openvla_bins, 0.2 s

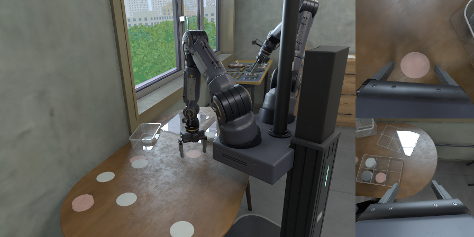R 463 -296 1576, -44 78 45, 26 -37 89, 88. L 78 170 1286, 6 93 37, 95 -17 26, 109. Base. Camera 1398, -6 -93 -37

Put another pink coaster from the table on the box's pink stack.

128 128 128 128 128 128 205 128 128 128 128 128 128 182 128 128 128
